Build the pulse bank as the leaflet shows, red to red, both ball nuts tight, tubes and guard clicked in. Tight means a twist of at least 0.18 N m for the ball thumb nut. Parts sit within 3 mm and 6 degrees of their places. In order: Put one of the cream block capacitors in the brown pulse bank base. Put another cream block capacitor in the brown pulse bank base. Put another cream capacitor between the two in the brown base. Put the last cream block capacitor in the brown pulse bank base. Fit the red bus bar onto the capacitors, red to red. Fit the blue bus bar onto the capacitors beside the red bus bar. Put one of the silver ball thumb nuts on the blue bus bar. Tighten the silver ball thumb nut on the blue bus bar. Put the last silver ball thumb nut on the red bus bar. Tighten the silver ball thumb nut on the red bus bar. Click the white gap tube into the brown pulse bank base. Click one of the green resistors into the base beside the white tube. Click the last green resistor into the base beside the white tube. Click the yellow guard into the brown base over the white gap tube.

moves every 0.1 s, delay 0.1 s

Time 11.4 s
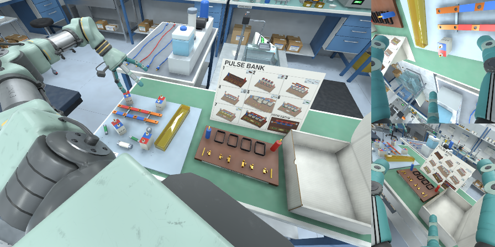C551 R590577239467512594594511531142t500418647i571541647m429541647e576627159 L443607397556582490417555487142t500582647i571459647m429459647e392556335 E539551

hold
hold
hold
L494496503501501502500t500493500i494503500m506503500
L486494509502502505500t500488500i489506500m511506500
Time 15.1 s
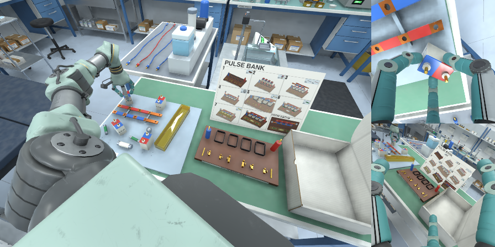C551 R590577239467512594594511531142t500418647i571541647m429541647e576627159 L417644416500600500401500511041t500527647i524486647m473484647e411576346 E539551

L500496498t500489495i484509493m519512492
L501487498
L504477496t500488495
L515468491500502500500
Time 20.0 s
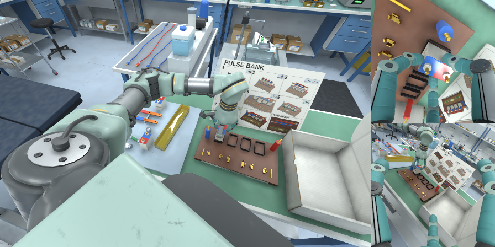C551 R590577239467512594594511531142t500418647i571541647m429541647e576627159 L535639351502600501438501579037t500526646i522487646m476486646e464583357 E539551

L499505500
L499505499
L499505499
L499504499
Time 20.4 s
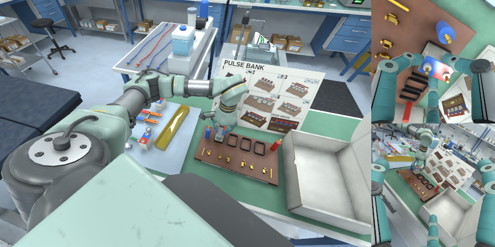C551 R590577239467512594594511531142t500418647i571541647m429541647e576627159 L535641352502600501438501579037t500526646i522487646m476486646e464585356 E539551

L499504499t499487494i486507494
hold
hold
hold
Lt499492497i492504497m512507495
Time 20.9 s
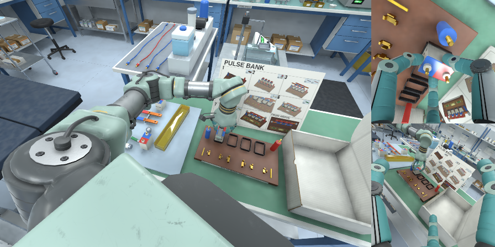C551 R590577239467512594594511531142t500418647i571541647m429541647e576627159 L535643351502600501438501579038t500527646i522487646m475486647e464586356 E539551

Lt500499500i498501500m502501500
Lt500501500i501499500m499499500
Lt500502500i502499500m498499500
hold
hold
hold
L499498500
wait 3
L499488500
L497477500t500504500i504498500m497498500
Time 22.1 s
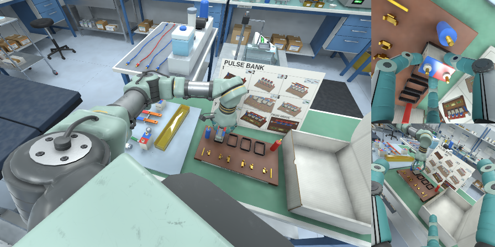C551 R590577239467512594594511531142t500418647i571541647m429541647e576627159 L535642352502600501438500579042t500529646i524486646m473485646e464586356 E539551

L490466504502500498500t500507500i507496500m495497500
L478464510504500497500
L461467518507499495500
L446474524510499493500t500502501i503499501
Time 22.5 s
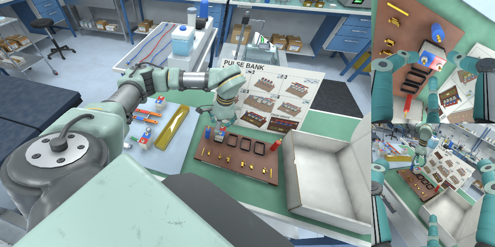C551 R590577239467512594594511531142t500418647i571541647m429541647e575627159 L529630355506600506438499579055t500535646i530482646m469482647e456578359 E539551

L435483526514498492500
L430488525518498493500
L429492522519498495500
L429494519519498497500
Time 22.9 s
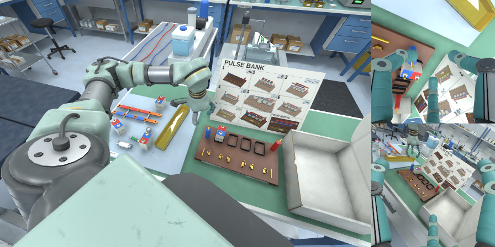C551 R590577239467512594594511532142t500418647i571541647m429541647e576627159 L509625364514596523436491576057t500536647i532482647m468482647e435575357 E539551

L429497515516497500500
L428498513513496503500
L428499510507496506500
L427500508501496508500
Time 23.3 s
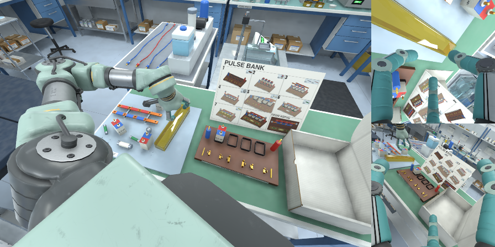C551 R590577239467512594594511531142t500418647i571541647m429541647e576627159 L483624371512590541433477571057t500536647i532482647m468482647e409568347 E539551

L427501505494497509500
L426502503489497509500
L426503500484497507500
L427504497481497505500
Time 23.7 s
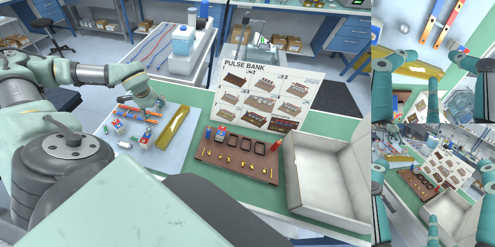C551 R590577240467512594594511531142t500418647i571541647m429541647e576627159 L456625373501594535434475570057t500536647i532482647m468482647e392557335 E539551

L428505494479498502500e476473468
L430507491480499500500e480478470
L437508490484499498500e484484474
L446509489488499498500
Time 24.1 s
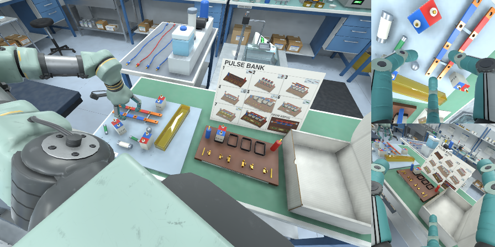C551 R590577240467512594594511531142t500418647i571541647m429541647e577627160 L430628370498599510432491573057t500536647i532482647m468482647e382546323 E539551

L460510491492499498500
L471512492
L484508495
L493503497499500500500
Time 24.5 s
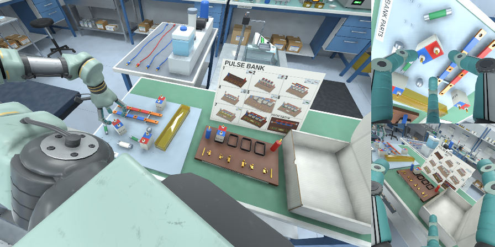C551 R590577240467512594594511531142t500418647i571541647m429541647e577627160 L416633368500600501432500573057t500536647i532482647m468482647e379542317 E539551

hold
hold
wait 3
L502499497
hold
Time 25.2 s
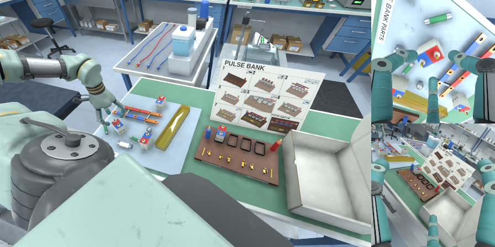C551 R590577240467512594594511531142t500418647i571541647m429541647e576627160 L415633367500600500432500573057t500536647i532482647m468482647e379542316 E539551

hold
hold
L500504499
L500510499
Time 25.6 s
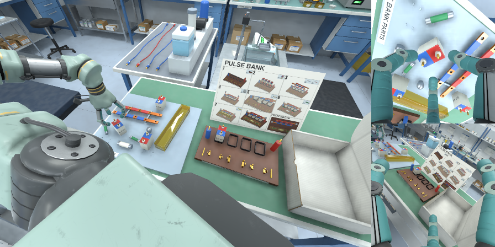C551 R590577240467512594594511531142t500418647i571541647m429541647e576627160 L416633367500600500432500573057t500536647i532482647m468482647e379542316 E539551

L500517499
L500520500
L500518500
L500515499t500495500i496502500m504502500
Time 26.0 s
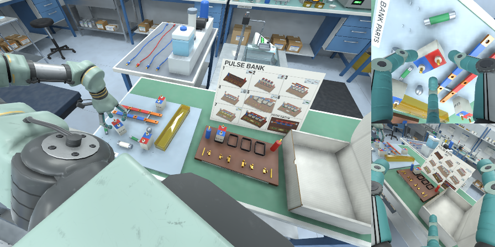C551 R590577240467512594594511531142t500418647i571541647m429541647e576627160 L416640367500600500432500573057t500536647i532482647m468482647e380544318 E539551

L500510498t500494500i495503500
L500506498t500494500i495503500m504503500
Lt500494500i495503500m504503500
L500500499t500494500i495503500m504503500
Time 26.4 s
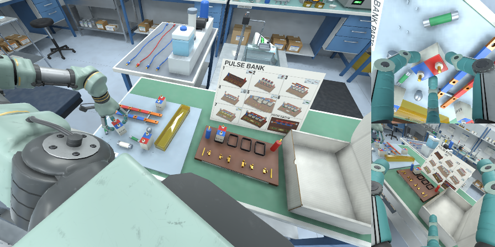C551 R590577240467512594594511531142t500418647i571541647m429541647e576627159 L416644367500600500432500573047t500530647i527484647m472484647e381546320 E539551

Lt500494500i495503500m504502500
Li495503500m501500500
Lt500496499i496502499m504502499
Lt500492496i489506495m511506495
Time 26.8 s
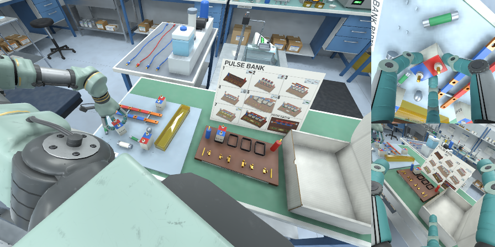C551 R590577240467512594594511531142t500418647i571541647m429541647e576627160 L416644367500600500432500573039t500525647i524487647m474485647e381546320 E539551

Lt500490495i486507493m515509494
L500497499i487507494
L501487499m513507495
L504475498500501500500t500491497
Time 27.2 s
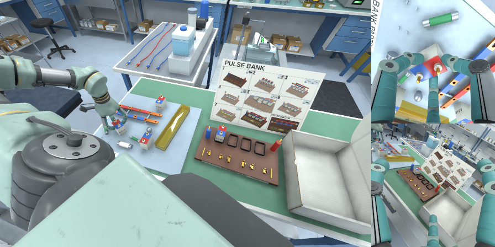C551 R590577240467512594594511531142t500418647i571541647m429541647e577627159 L416644367500600500432500573036t500524646i522488646m475486646e381546320 E539551

L515464497501503500500i488506495
L528460495500506500500
L546461493500508500500t500490496i486507494m515508494
L559465491500511500500t500488496i484508493m517509493
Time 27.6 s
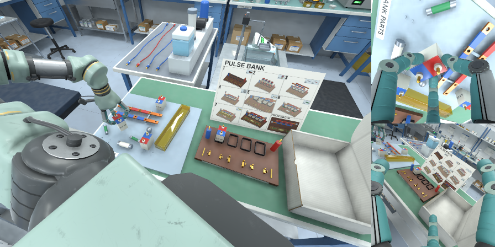C551 R590577240467512594594511531142t500418647i571541647m429541647e577627160 L422632366500600500435500576036t500524646i522488646m475486646e380543318 E539551

L568471489500513500500t500487495i482509492m519510492
L572475489500514500500
L574480488500515500500
L574482488500515500500
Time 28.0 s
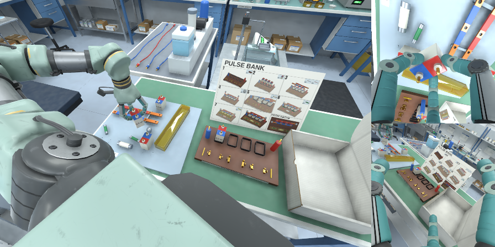C551 R590577240467512594594511531142t500418647i571541647m429541647e576627159 L447622363500600500448500585035t500523646i522488646m476486646e385549327 E539551

L575486488500516500500e552538548
L575487489500517500500
L576490488500518500500
L575491488500518500500
